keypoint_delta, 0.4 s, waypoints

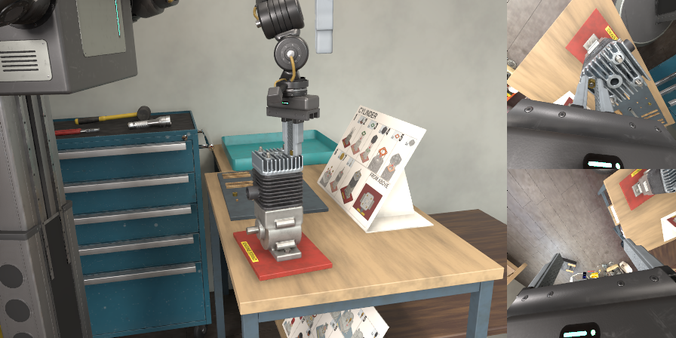R 98 20 679, 0 100 0, 12 0 99, 110. L 79 257 998, 0 100 0, -74 0 67, 13. Base. Camera 518, -1 29 96, 100 4 0

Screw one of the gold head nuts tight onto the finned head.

R500500500 L500500500493500506508500493 B500500500
